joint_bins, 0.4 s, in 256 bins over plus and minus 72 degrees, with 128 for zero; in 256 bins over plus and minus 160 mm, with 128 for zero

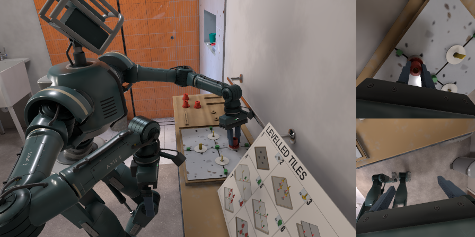R joints 64 75 -59 134 90 -99 48, 320 -286 128, -1 0 -100, 16 -99 0, 110. L joints 77 27 -80 75 78 -82 -5, 566 123 54, 9 -12 -99, -79 -62 0, 25. Torso joints 367. Base. Camera 494 -786 635, -16 87 -46, 99 15 -5

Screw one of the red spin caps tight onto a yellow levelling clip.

128 128 128 128 128 128 128 255 131 125 126 118 139 125 54 86 127 128 128 128
